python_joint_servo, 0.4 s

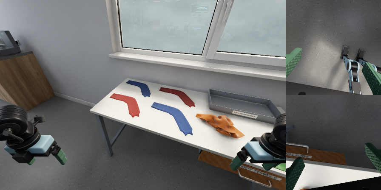R joints 36 71 -16 126 76 -102 40, 353 -391 950, 0 0 -100, 0 100 0, 110. L joints 104 76 -91 126 -94 86 -130, 369 353 960, -1 0 -100, 0 -100 0, 110. Torso joints 464. Base. Head 0 35. Camera 164 0 1399, 82 0 -57, 0 -100 0
right.servo_j([0.629, 1.245, -0.281, 2.208, 1.334, -1.775, 0.705])
right.gripper.move(0.110)
left.servo_j([1.819, 1.331, -1.594, 2.199, -1.644, 1.500, -2.272])
left.gripper.move(0.110)
torso.move(0.464)
base.move(0.000, 0.000, 0.000)
head.move(-0.002, 0.612)

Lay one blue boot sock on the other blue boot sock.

right.servo_j([0.731, 1.253, -0.351, 2.197, 1.366, -1.790, 0.720])
left.servo_j([1.820, 1.437, -1.594, 2.189, -1.639, 1.497, -2.387])
